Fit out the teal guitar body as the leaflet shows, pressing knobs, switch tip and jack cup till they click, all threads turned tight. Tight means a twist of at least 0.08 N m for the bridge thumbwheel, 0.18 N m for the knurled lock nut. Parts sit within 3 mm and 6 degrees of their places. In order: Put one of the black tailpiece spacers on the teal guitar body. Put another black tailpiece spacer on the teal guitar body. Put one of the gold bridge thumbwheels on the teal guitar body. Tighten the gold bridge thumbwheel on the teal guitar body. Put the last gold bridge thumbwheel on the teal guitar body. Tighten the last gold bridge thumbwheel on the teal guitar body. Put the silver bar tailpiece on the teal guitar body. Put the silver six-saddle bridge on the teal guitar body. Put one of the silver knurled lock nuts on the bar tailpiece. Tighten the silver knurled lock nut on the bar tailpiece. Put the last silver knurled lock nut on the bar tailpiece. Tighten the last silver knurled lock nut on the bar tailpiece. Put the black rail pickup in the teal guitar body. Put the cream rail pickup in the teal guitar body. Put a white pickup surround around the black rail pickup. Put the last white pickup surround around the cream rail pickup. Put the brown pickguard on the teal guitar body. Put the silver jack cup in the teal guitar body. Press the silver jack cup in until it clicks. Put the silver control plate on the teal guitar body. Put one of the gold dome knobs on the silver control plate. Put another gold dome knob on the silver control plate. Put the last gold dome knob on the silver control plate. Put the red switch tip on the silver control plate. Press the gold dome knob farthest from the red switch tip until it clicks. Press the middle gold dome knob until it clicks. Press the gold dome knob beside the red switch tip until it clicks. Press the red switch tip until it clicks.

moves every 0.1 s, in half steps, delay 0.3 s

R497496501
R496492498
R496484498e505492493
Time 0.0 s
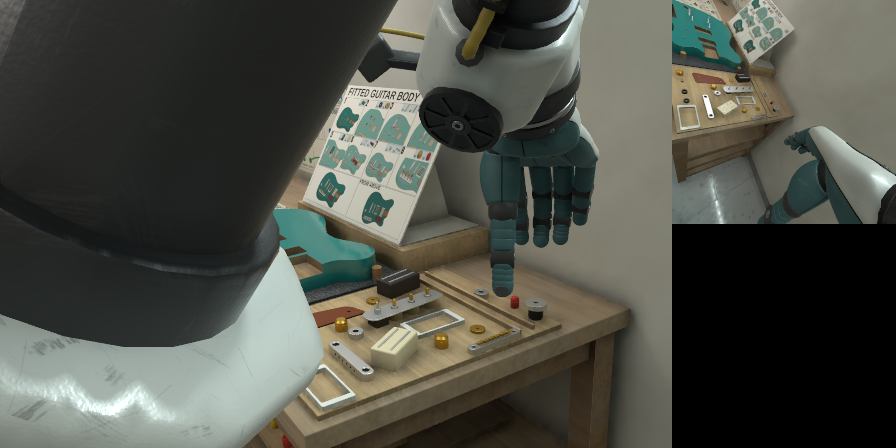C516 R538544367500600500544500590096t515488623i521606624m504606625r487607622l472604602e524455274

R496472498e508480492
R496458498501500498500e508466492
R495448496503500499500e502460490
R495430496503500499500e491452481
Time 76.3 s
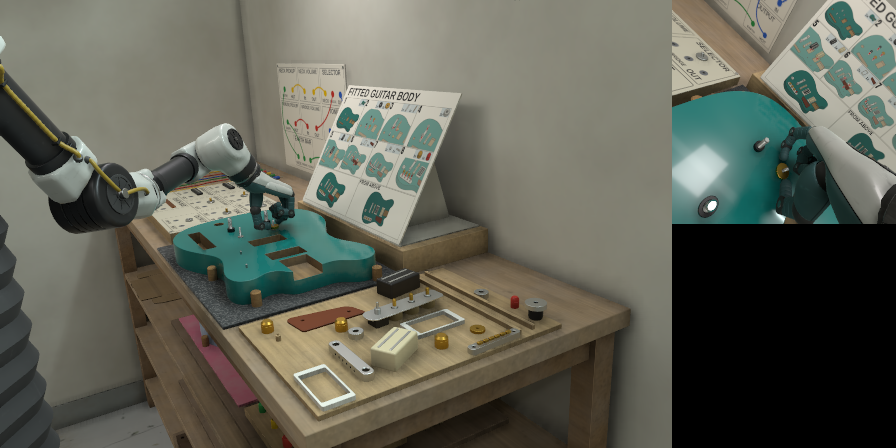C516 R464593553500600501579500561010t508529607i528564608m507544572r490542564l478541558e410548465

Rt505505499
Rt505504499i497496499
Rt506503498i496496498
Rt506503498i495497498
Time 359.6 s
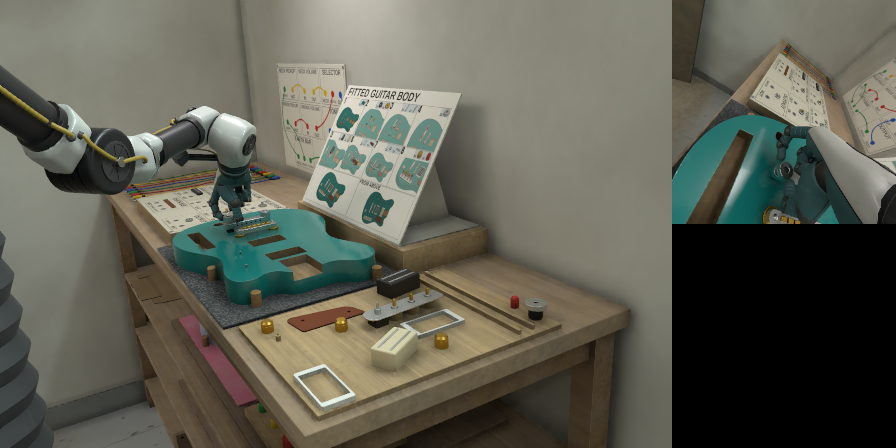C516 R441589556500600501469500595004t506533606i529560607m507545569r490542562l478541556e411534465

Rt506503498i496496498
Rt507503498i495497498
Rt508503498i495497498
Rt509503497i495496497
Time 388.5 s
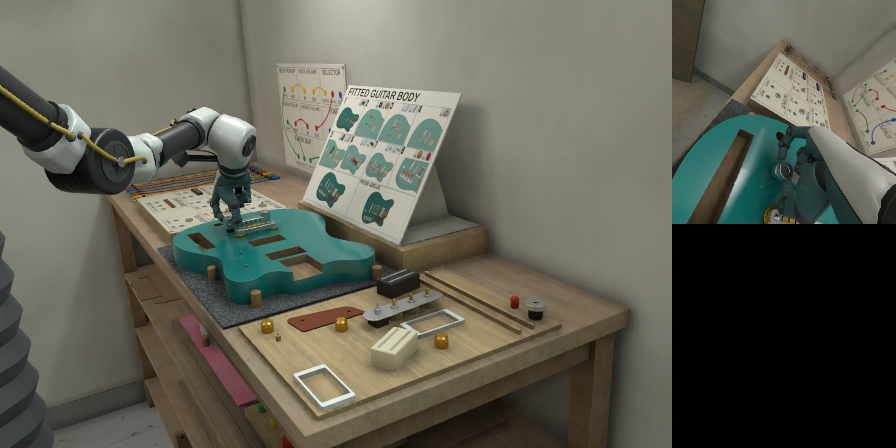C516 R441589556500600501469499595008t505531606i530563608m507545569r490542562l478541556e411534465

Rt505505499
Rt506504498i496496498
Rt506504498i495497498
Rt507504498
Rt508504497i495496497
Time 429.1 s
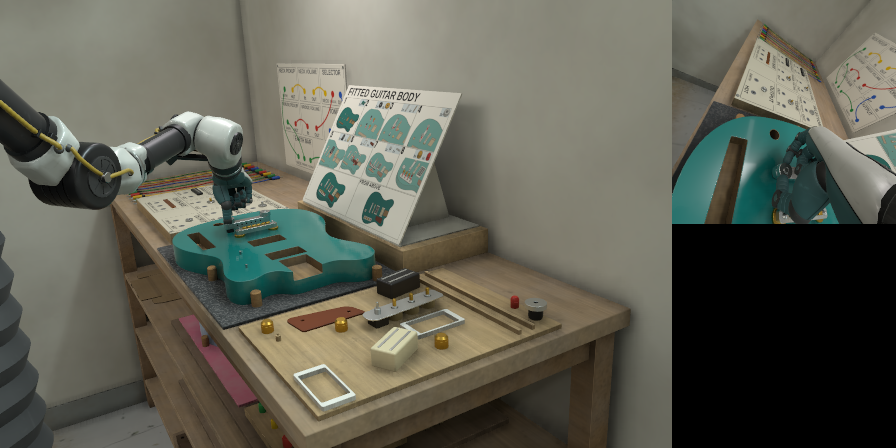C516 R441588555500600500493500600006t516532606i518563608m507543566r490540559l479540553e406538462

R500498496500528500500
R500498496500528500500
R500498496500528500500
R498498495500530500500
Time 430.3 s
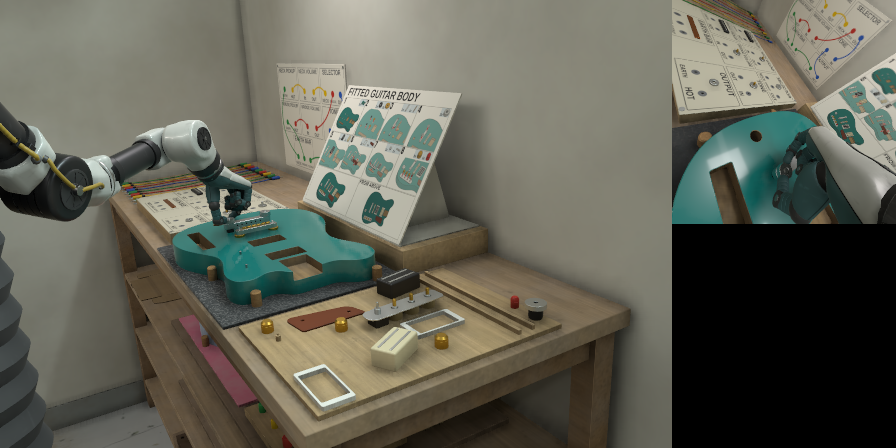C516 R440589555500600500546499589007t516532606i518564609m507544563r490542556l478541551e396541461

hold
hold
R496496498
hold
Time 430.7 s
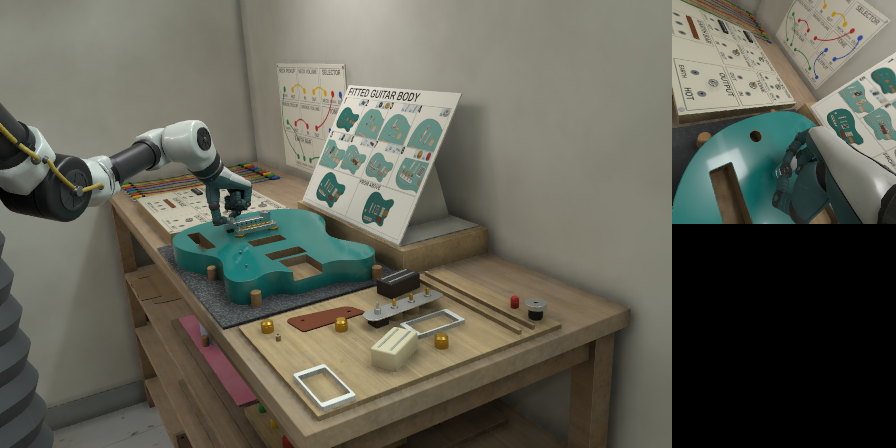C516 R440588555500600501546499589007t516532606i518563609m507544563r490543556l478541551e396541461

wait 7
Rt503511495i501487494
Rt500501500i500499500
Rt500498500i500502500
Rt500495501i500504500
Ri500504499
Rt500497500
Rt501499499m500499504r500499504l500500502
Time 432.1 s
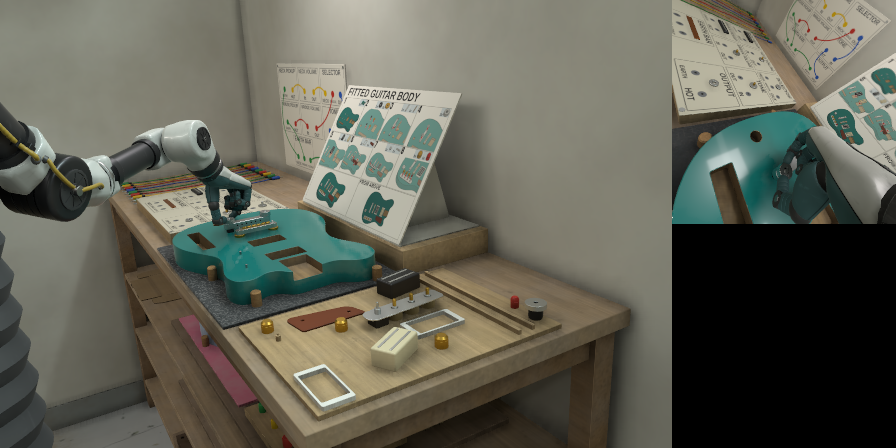C516 R440588555500600500546500589008t516531607i518564609m507544563r490543556l478541551e395541461

Rm500500506l500499503
R498496499500494500500i499499500m500500506r500498507l501498506
R499498497498480499500m500500506
R502498496498468499500t501499500m499500505r500500504l500500503
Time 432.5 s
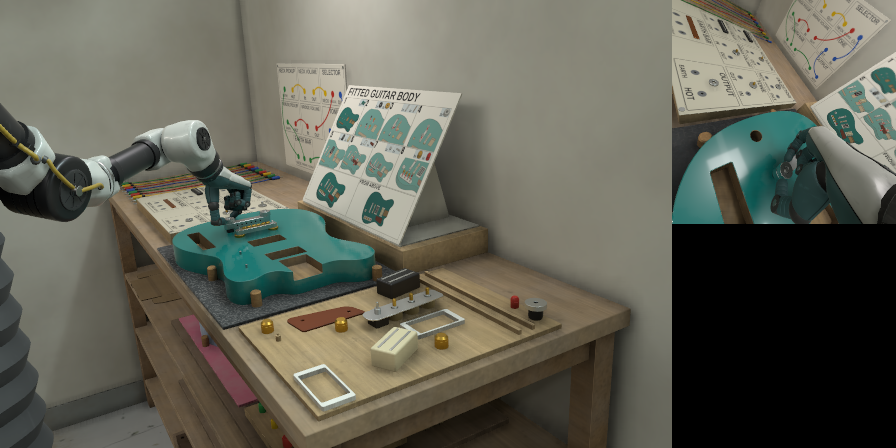C516 R440589555500600500546500589014t516527607i518568608m507544564r490542556l478541551e395541461

R499496497500464500500r500500502l500500502
R499496497502464501500m500500502r500500502l500500502
R498496499500464500500
R498496499500462500500r500500502
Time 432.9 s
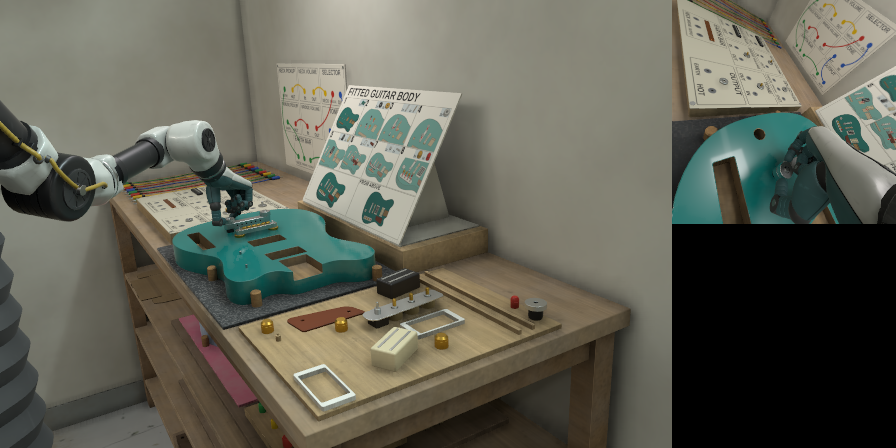C516 R441589555500600499532500595014t517527606i517567608m506544573r490541564l478540557e399541461

R497496501500462500500
R498496499500462500500
R498496499500464500500
R498496499500464500500
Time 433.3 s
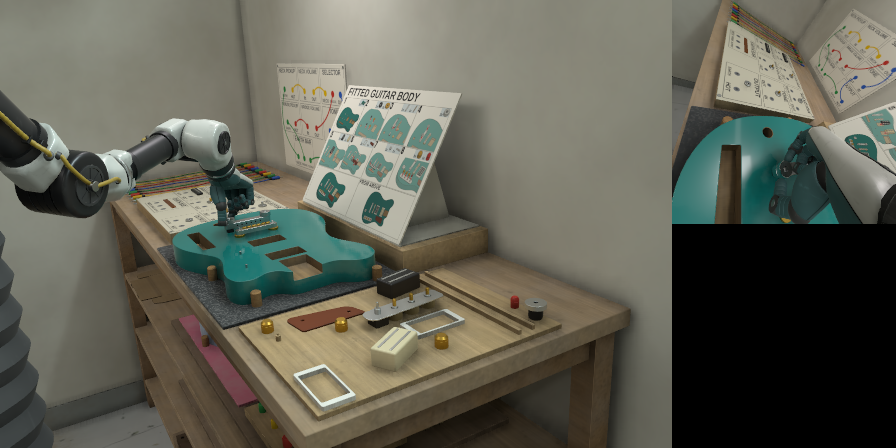C516 R441589555500600500505500600014t517526606i517567608m506544574r490541566l478539559e404540461

R498496499500464500500
R498494499502470501500
hold
R497498497500496500500
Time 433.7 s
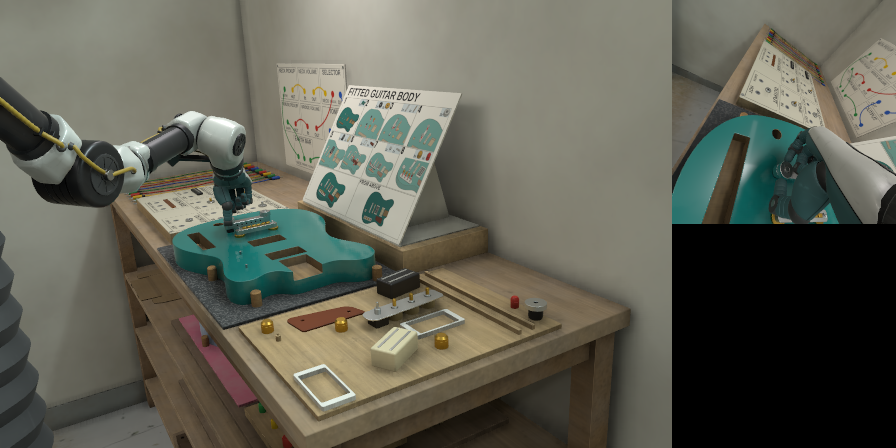C516 R441589555501600500482500598014t517526606i517567608m507544574r490541566l478539559e408537463

hold
hold
Rt500504500i501495499
Rt500505500
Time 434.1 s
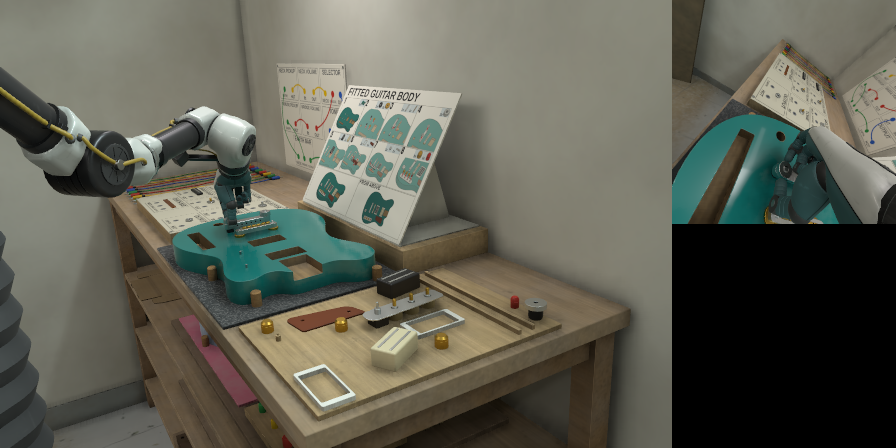C516 R441589555500600500469500595014t517526606i517567608m507544574r490541566l478539559e411535464

Ri500497500
R498496499i500501500
hold
Rt500504498i501492497m500500499r500500499
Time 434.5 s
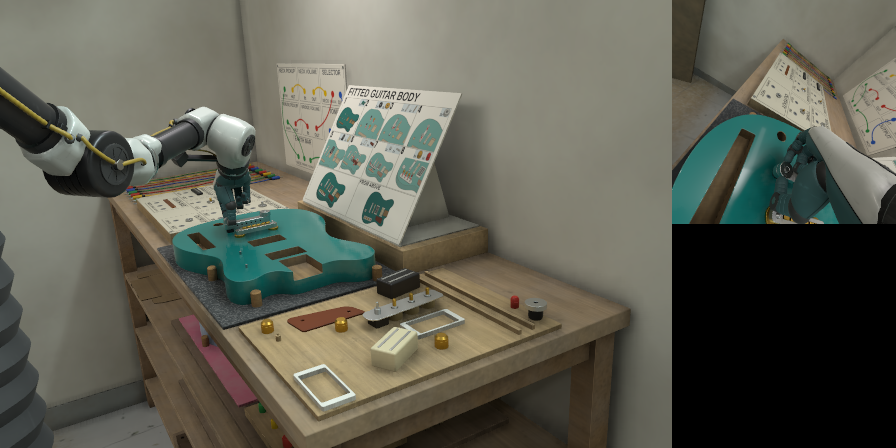C516 R441589555500600500469500595009t517530606i518565608m507544574r490541566l478539559e411535464

Rt501512494i503484492m500500497r500500497l501500498
Rt503519489i505478487
Rm500500497r500500497l501500497
R497496497500510500500t503521489i505478487m500500497r500500497
R497496497500520500500m500500497l500500498
R497496497500526500500m500500497r500500497l500500498
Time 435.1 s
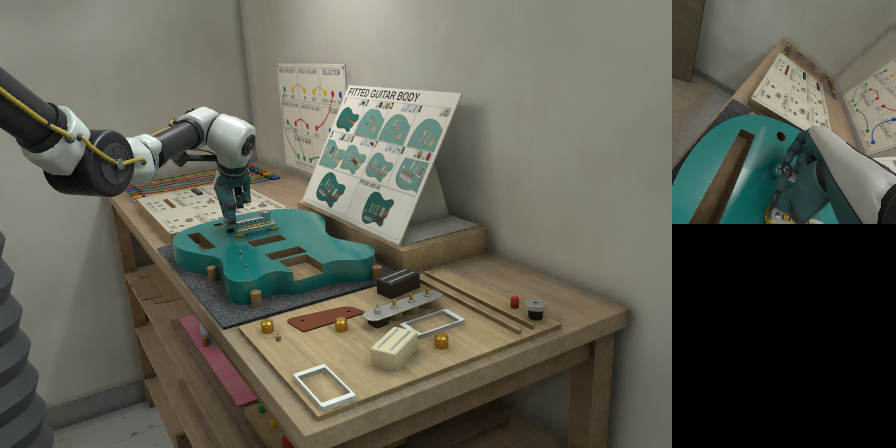C516 R441589555500600500469500595007t517532606i518564608m507544571r490541564l479540557e411535464

R499498497500528500500t504520488i505477486m500500497l500501498
R499498497500530500500
R499498497500528500500m500500497r500501497l500501498
R499498497500522500500
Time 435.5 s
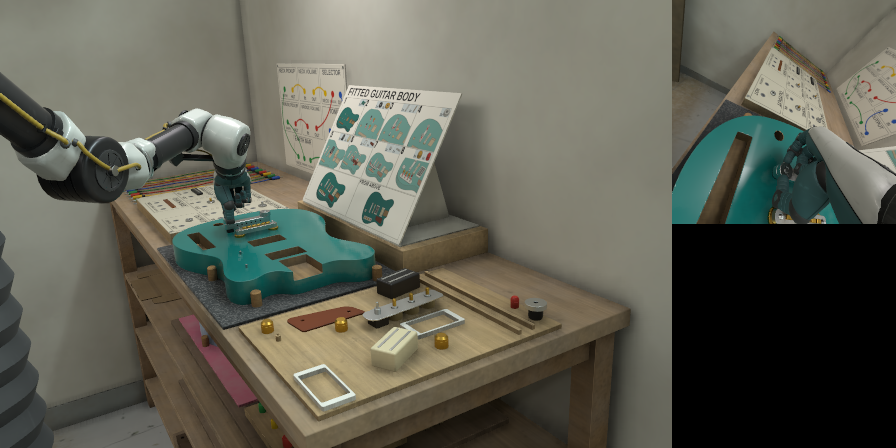C516 R440589555500600500480500598007t516532606i517564609m507544568r490540561l479540555e409537463

R499498497500516500500
R499498497501512498500m500501498r500501498l500501498
R499498497499510497500
R499498497498510499500
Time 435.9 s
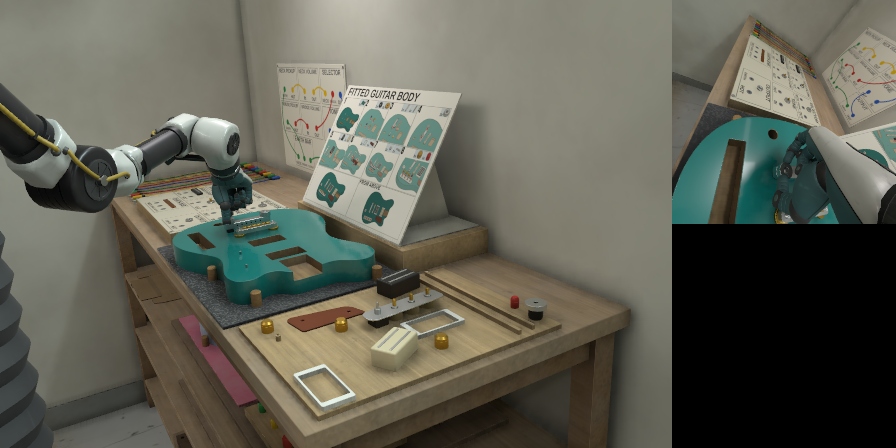C516 R440589555500600500498500600007t516532607i518564609m507544564r490541558l478541552e405539461

R500498496500510500500
R500498496500512500500
R500498496500512500500
R500498496500510500500
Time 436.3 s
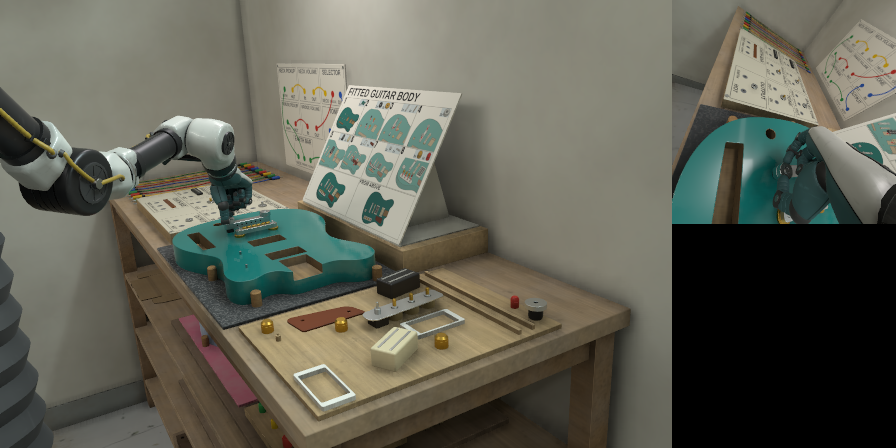C516 R440589555500600500506500600007t515532607i518564609m507545563r490542556l478542551e403540461

R500498496498510499500
R500498496498510499500
R500498496500512500500
R500498496500512500500t507521487i504478485r499501500
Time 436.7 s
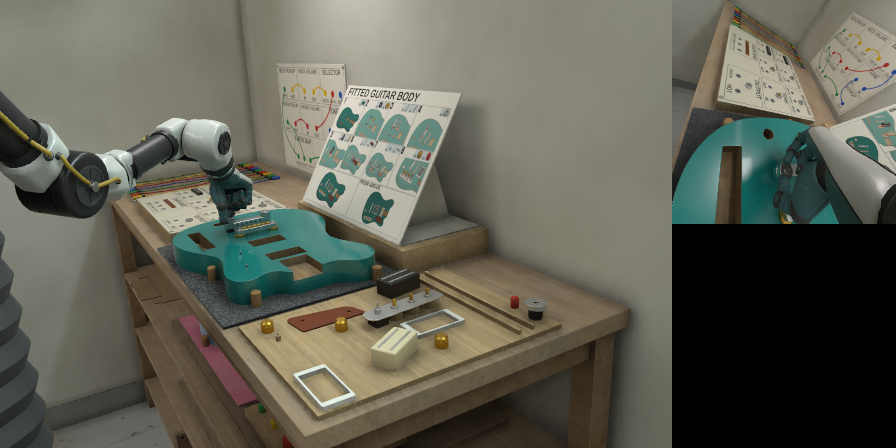C516 R440589555500600501512500599007t515532607i518564609m507545562r490542556l478542551e402541461

R500498496498510499500
R500498496498510499500
R500498496500512500500
R500498496500512500500
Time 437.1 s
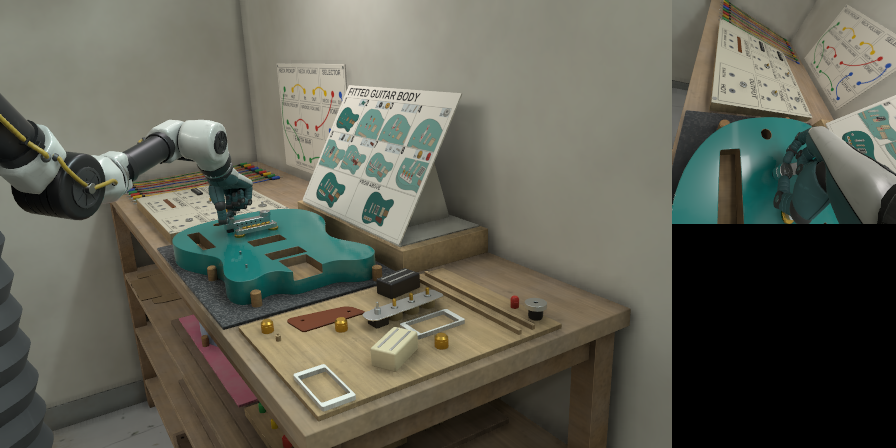C516 R440589555500600500518500598007t514532607i518564609m507545562r490542556l478542551e401541460

R500498496498512499500
R500498496498518499500
R500498496500524500500
R500498496500522500500
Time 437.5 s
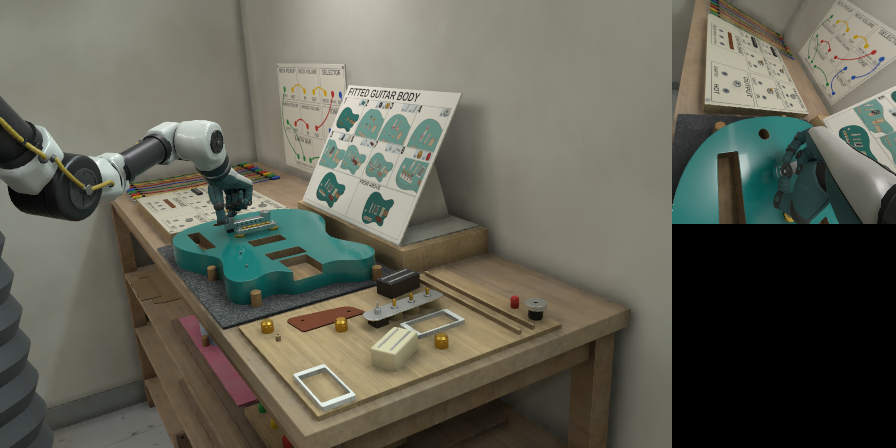C516 R440589555500600500526500597007t514532607i519564609m507545562r490543556l478542551e399541460

R498496499500492500500
Rt509521487
hold
hold
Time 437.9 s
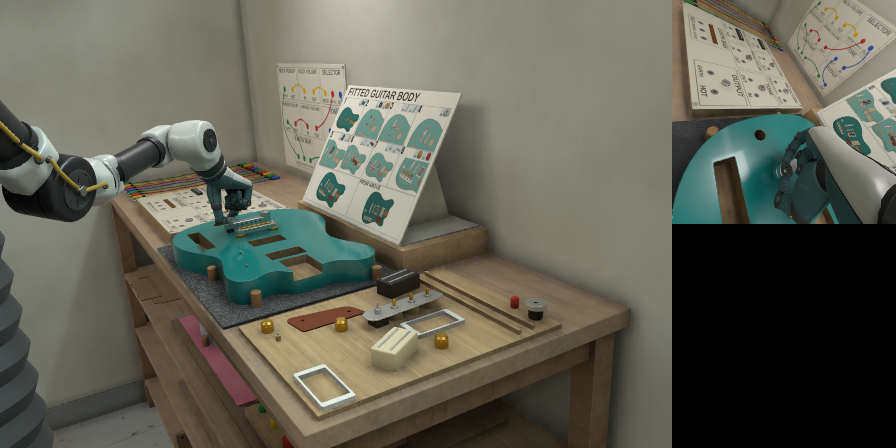C516 R440589555500600500537500593007t514532607i519564609m507545562r490543556l478542551e397541461

hold
Rt505514493i501485492
Rt501502499i500497499
Rt500498500i500502500
Rt501496501i501504500
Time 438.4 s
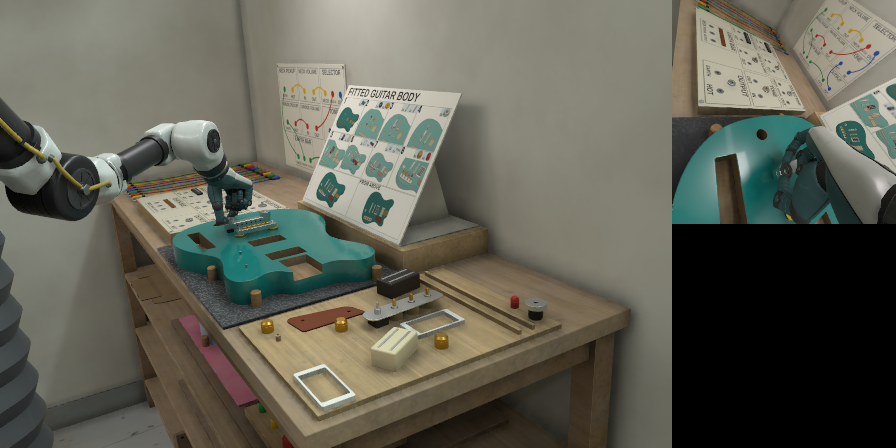C516 R440589555500600500530500595007t515532607i519564609m507545562r490543556l478542551e398541461

Rt500495500i500505500
hold
Rt501498499i500502499m500499505r500500503l500498504
Rt502499500i499500499m500499506r500499504l500499503
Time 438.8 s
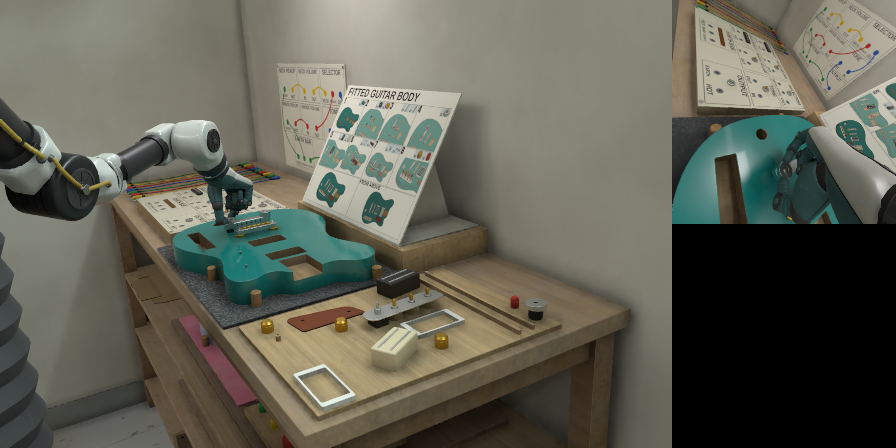C516 R441588555500600500531500595011t515529607i519566609m507545562r490543556l478542551e398541461

R496490498m500501507r500498507l501498506
R496478498m500500506l501499503
R496466498t501500500m500500505r500500503
R498454499m500499504r500500502l500500502
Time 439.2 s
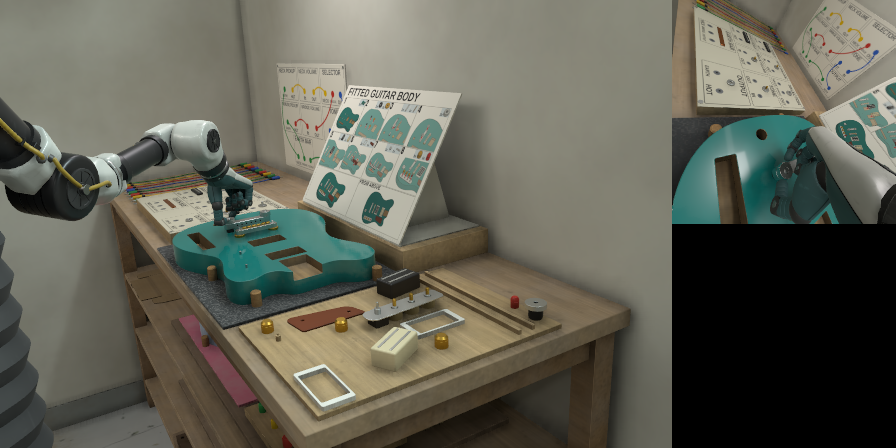C516 R440588555500600500531500595015t516526606i518569608m507544567r490542559l478540554e398541461

R498454499r500500502
R498472499
Rl501500502
Rr500499501
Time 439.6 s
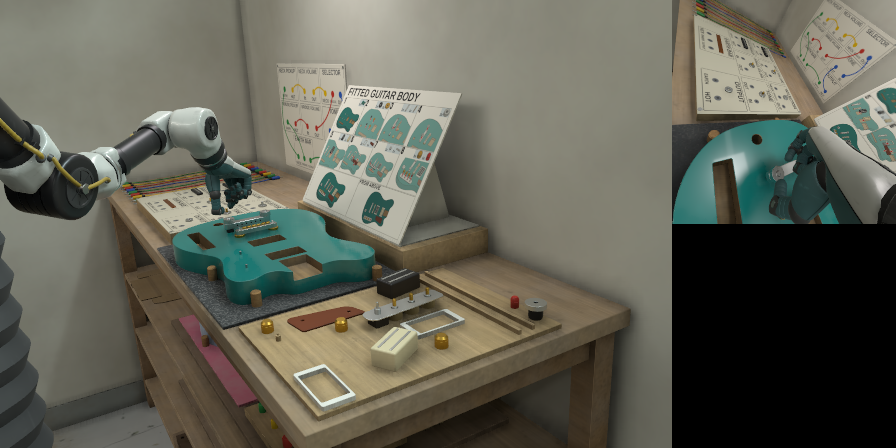C516 R440581555500600500531500595015t517526607i517569608m507544574r490541564l478539557e398541461

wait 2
Rt500499503i499502504m499500503
Rt501491511i500512513m499503518
Rt501477517i503526517m498522541
Rt499467513i503532510m499545544
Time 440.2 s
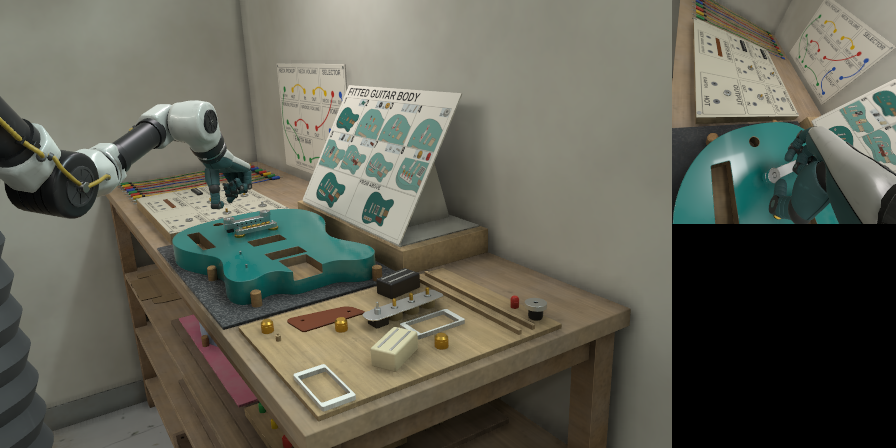C516 R440580555500600500531500595015t517526607i517569608m507543574r490540566l479539560e398540462

Rt499473505i506523502m501554531
Rt498485500m502540510
Rt498493499i504503500m502523502
hold
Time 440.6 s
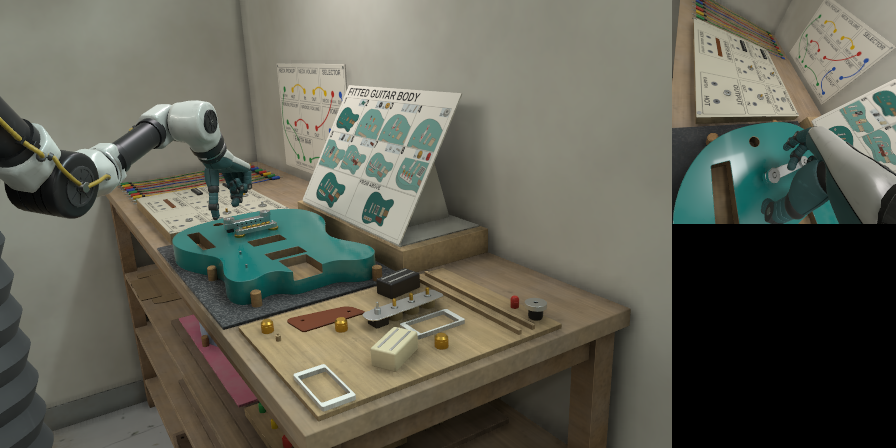C516 R440580555500600500531500595083t517494624i520602625m505584624r490540566l479539560e398540462

Rm500504500
hold
R499494497t500506501i500497501m500497499
R509490489500504500500t500510502i500488501m500488500
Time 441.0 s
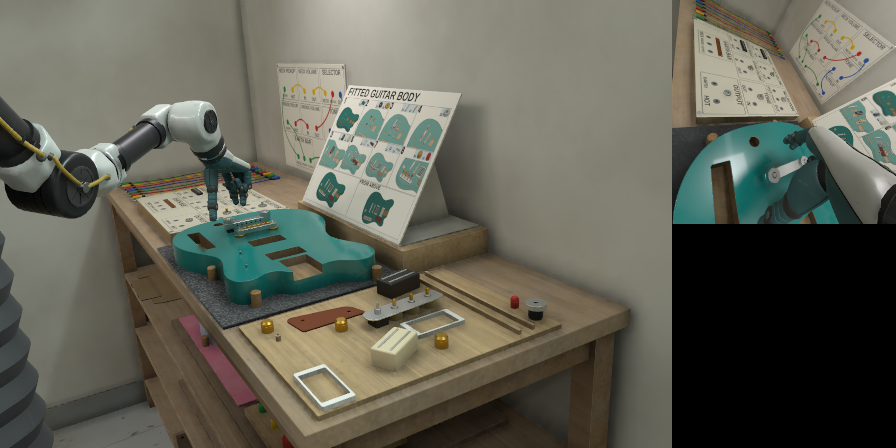C516 R440580555500600500531500595096t515488623i524606624m507606626r490540566l479539560e398540462

R523486477500506500500t500509501m500488500
R545486458500510500500t500506500i500494500m500495500
R564488445500514500500t500504500i500497500m500496500
R577492434498516499500t500501500i500499500m500499500
R581492431500516500500t500514501i499492500m500491500r500500499l500500499
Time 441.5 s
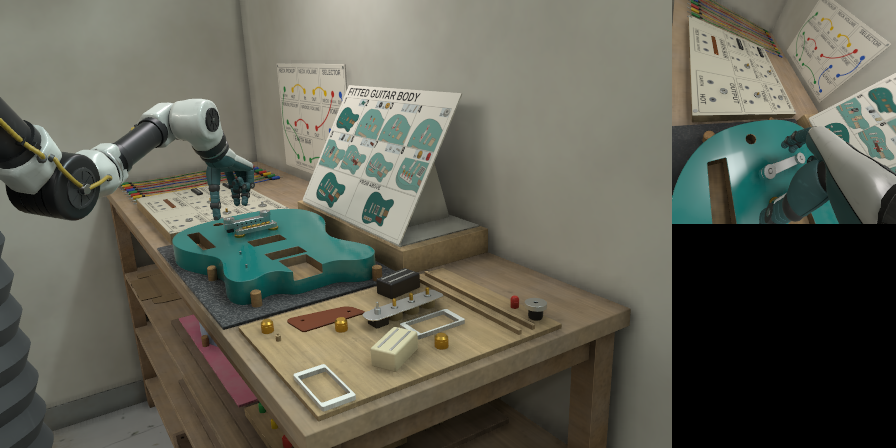C516 R444578552500600500534500594082t515497625i524594626m506595625r490540566l479539560e400542459

R579494430500516500500t500505500i500499500m500498500r500501500l500499500
R579494430500516500500t501518500i499493501m500492500r500501498l500500498
R580496432499516497500t500495499i500503500m500503500r500500501l500500501
R581498431498518499500
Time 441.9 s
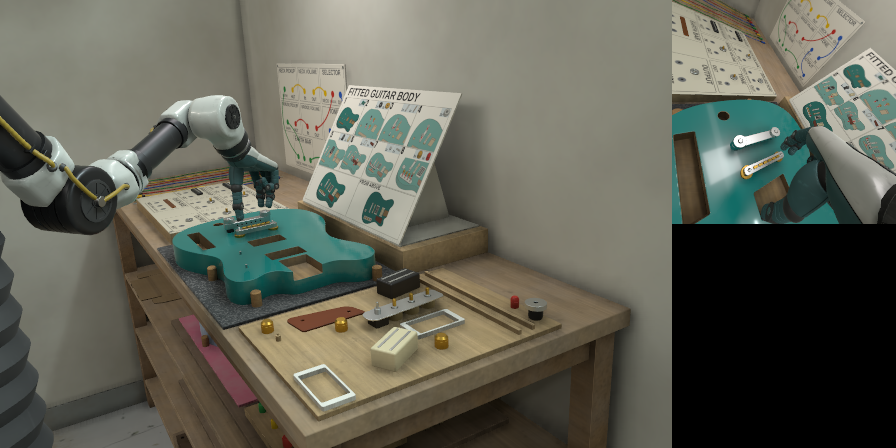C516 R458577540500600500543500590075t515502625i524591626m506592625r490540566l479539559e408546452

R581498431500518500500
R578500432500516500500
R579500430500516500500t500498500
R579502430500518500500
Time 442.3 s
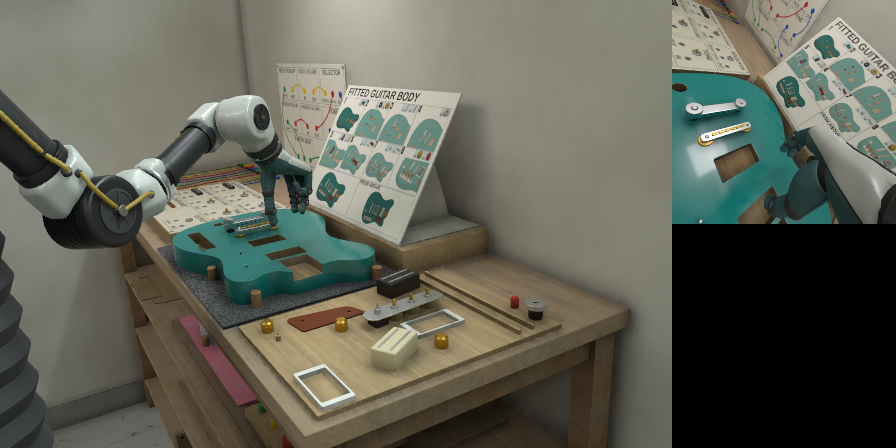C516 R476577526500600500554500584069t515506625i523590626m506590625r490540566l478539560e420548442

R578504432501518498500
R578508432499516497500
R579510434500516500500
R580514432500516500500
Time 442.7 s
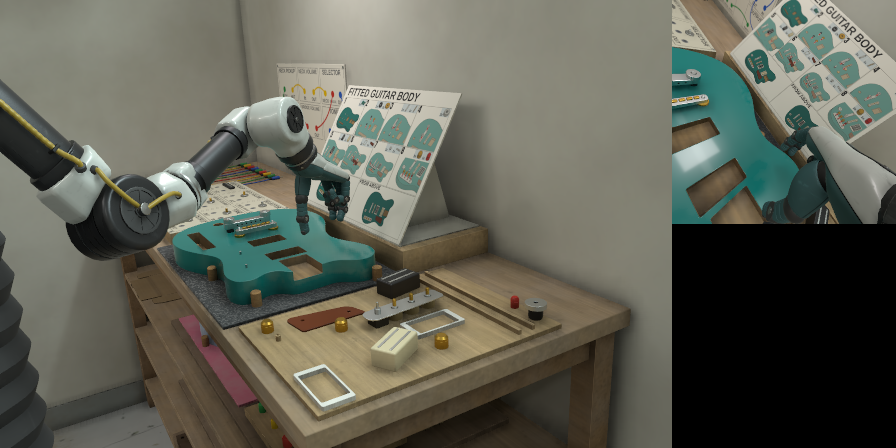C516 R493578512500600500563500577075t515502624i523592626m506592625r490540566l478539560e432547430

R575520433500516500500
R572528436499516497500
R554536452499512497500
R530540472500508500500
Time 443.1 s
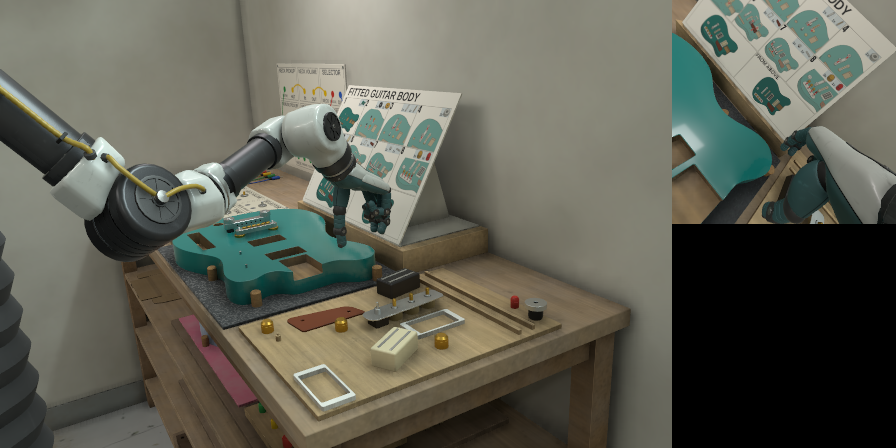C516 R512581496500600500573500568075t515502624i523592626m506592625r490540566l478539560e444541418

R512526488
R502508496
hold
hold
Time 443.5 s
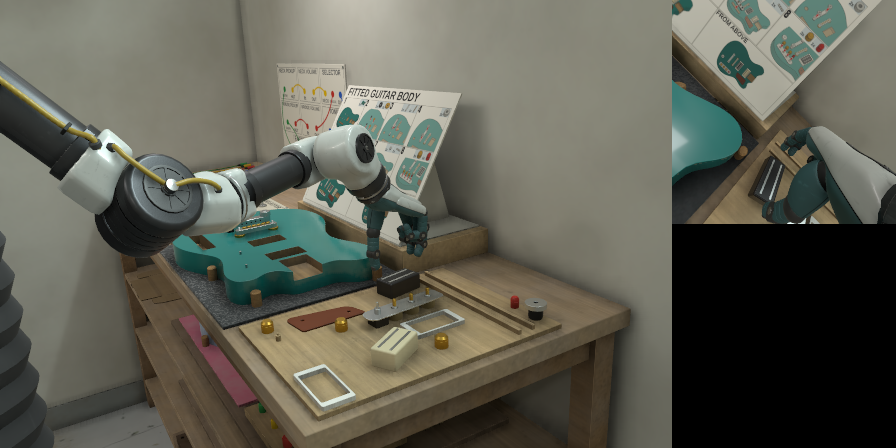C516 R523590488499600500578501562075t515502624i523592626m506592625r490540566l478539560e446540417

hold
hold
hold
hold
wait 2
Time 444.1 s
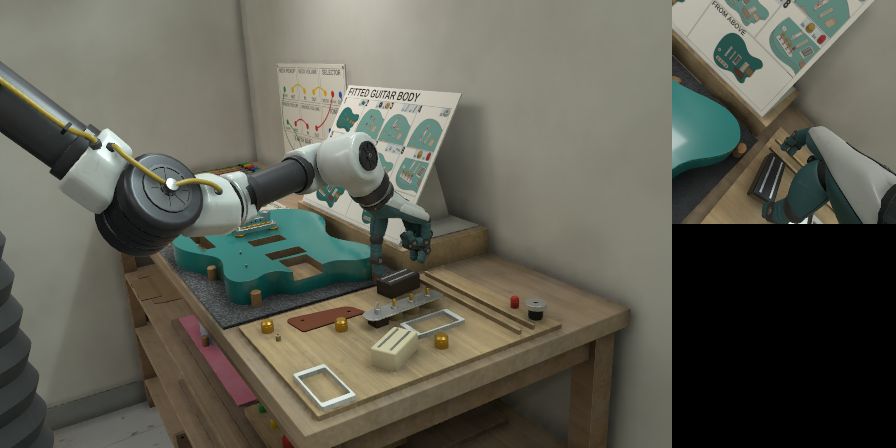C516 R523590487500600500578500562075t515502624i523592626m506592625r490540566l478539560e445540417

hold
R497496501
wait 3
R497508501
R497520503501500498500
R497524503
R497518501
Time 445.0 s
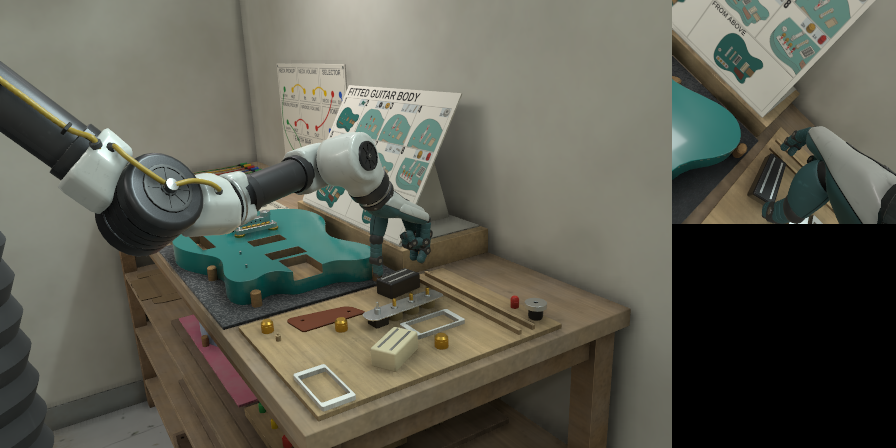C516 R523591488500600500578501562075t515502624i523592626m506592625r490540566l478539560e445540418

R498508499
R496500498
hold
hold
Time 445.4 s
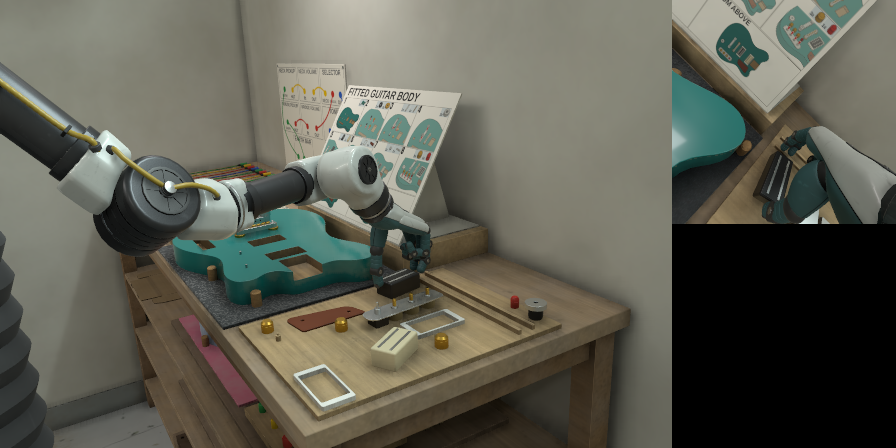C516 R523596488500600500578500562075t515502624i523592626m506592625r490540566l478539560e444541419

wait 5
Rt500506500i500497500m500495500
hold
Rt500506500i500497500m500495500
Rt500499500i500497500m500495500
Ri500497500m500499500
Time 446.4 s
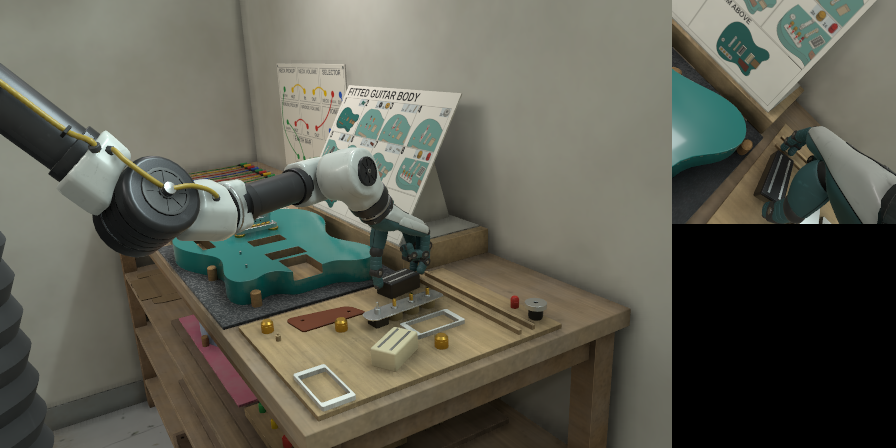C516 R523596488500600500578500562073t515503624i523591626m506591625r490540566l478539560e444541419

Ri500496500
Rm500501500
Rt500502500i500501500m500499500
Rt500509501i500498500m500496500r500500499l501500499
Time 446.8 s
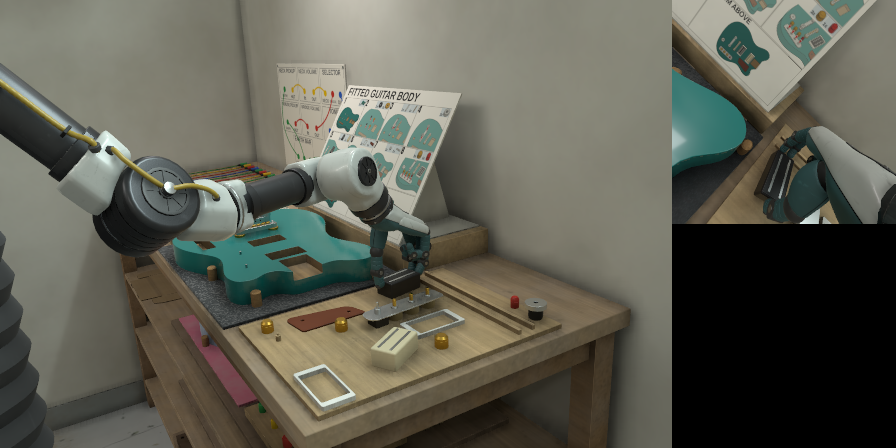C516 R523596488500600500578500562067t515504624i523587626m506587626r490540566l478539560e444541419

Rt501516500i500495500m500493499r500500497l501500497
Rt501519499i500491499m500491498
Rr500500497l501500497
R498486499i499491500m500490499r500500497l501501497
R498466499
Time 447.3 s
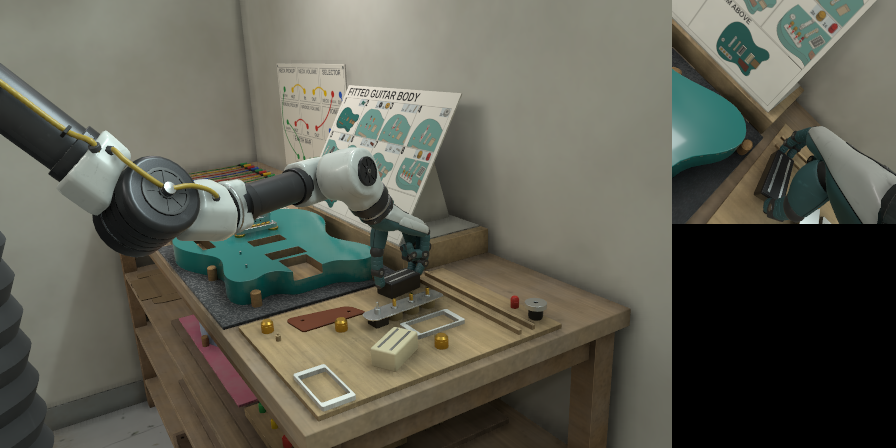C516 R523596488500600500578500562065t515506625i524587626m506586626r490540565l479539559e444541419

R490440507t500518499r500500497l500500498
R475418517500502500500r500500497l500500498
R454418534500504500500
R434430552500506500500r500501497l500501498
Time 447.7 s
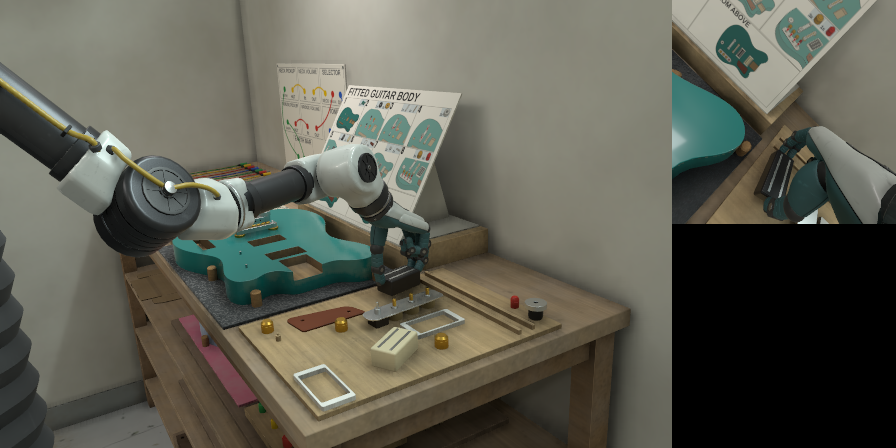C516 R523593488500600500578500562064t515507625i524586626m507586625r490540561l479540555e444541418

R417450564500506500500
R413464569500506500500
R412476571500508500500r500501499l500501499
R411482572500508500500
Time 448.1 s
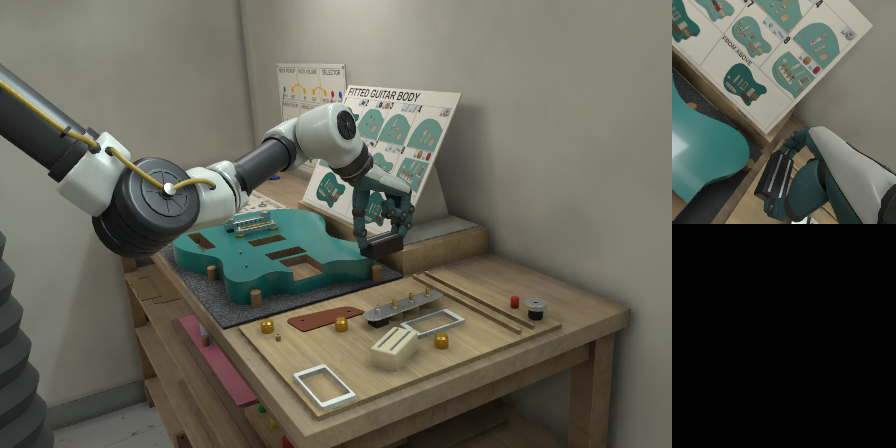C516 R513577497501600500580499559064t515507625i523586626m507586626r490540558l479540553e440543422

R409488572500508500500
R408494571499506502500t501518499r499501499
R410500570499506502500
R409504572500508500500
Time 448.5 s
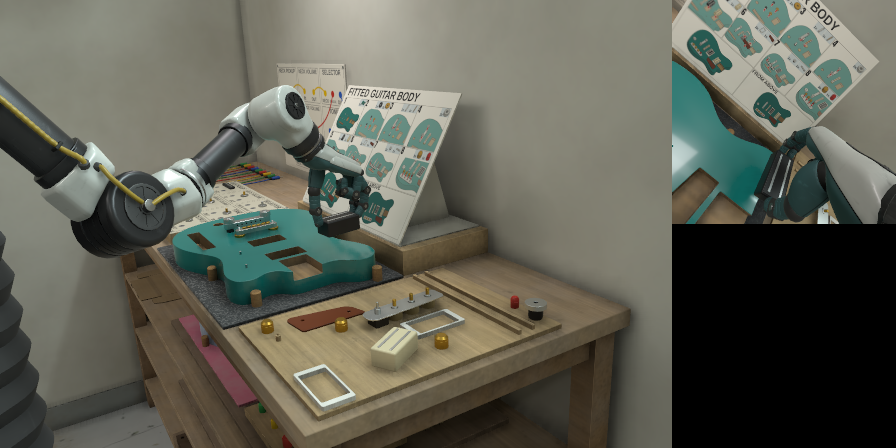C516 R497573510501600500583499556064t515507625i523586626m507586626r490541557l478541552e430547433

R410514570500508500500
R414522567500506500500
R428530556500504500500
R451540537501504498500
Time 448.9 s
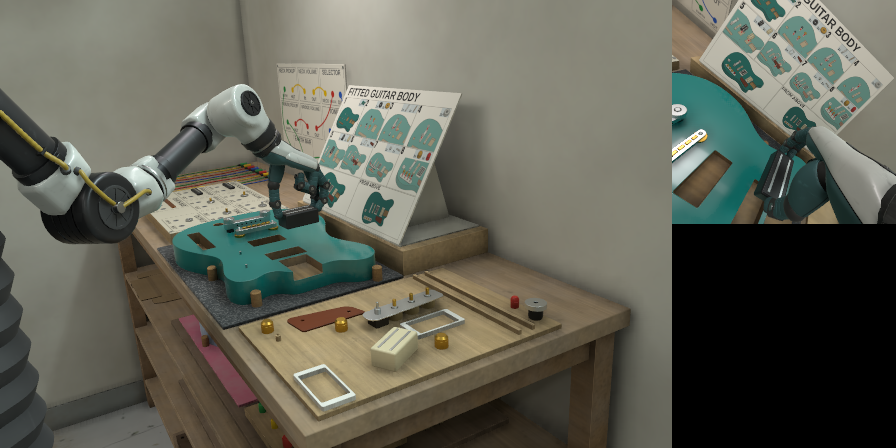C516 R478574525500600500586500551064t515507625i523586626m507586626r490542556l478541551e414547447

R474534519
R489516506
hold
hold
